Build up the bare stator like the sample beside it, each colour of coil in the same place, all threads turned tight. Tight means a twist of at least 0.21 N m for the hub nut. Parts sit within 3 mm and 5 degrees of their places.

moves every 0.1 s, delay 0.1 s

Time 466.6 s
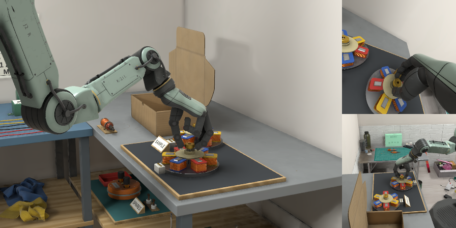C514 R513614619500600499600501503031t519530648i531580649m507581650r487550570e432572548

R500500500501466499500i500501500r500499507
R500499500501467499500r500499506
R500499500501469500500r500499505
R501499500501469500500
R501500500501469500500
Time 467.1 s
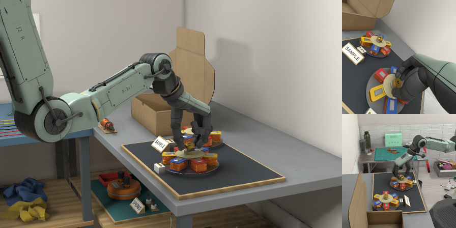C514 R512614619500600499579500561033t519530649i531582649m508582650r487549579e430574539

R501499500501469500500
R501499500501469501500
R501499500501468501500
R500500500500467500500
R500500500500466500500
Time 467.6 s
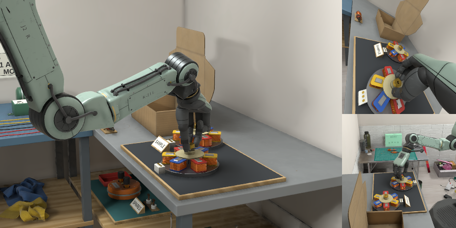C514 R513614619500600500531500595033t519530649i531582649m508582650r487549579e438572540

R501499500500464501500
R501499500500462501500
R501499500500460501500
R501500500500459501500
R501499500500458500500
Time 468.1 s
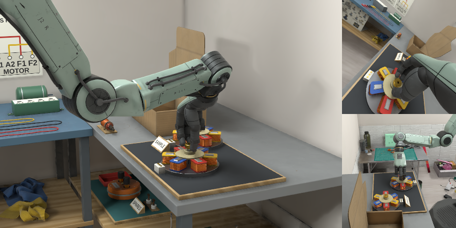C514 R513614619501600500460500592033t519530649i531582649m508583650r487549579e454564547

R500499500500458500500t500502500m500498500
R500499501499460501500t500505500i500496500m500495500
R500499501499463501500i500493500
R500499500499469500500t500505500i500492500m500495500
R499499500500475500500t500504500i500496500m500495500
